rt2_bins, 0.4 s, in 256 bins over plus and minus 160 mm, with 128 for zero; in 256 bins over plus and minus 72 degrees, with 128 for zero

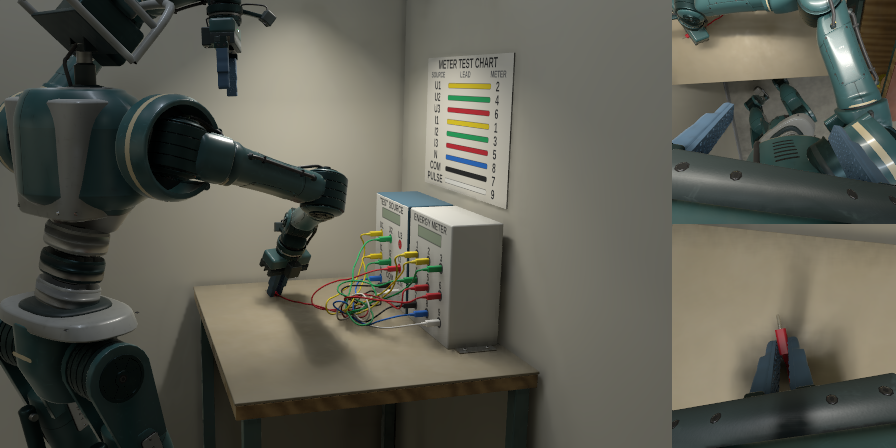R 526 5 15, 9 47 -88, 98 -21 -1, 11. L 257 -132 507, -8 -12 -99, -76 -63 14, 110. Base. Camera -770 -1243 520, 76 62 -19, 63 -77 1

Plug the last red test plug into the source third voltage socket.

0 128 128 134 128 128 128 255 128 128 128 128 128 128 0 128 128 128
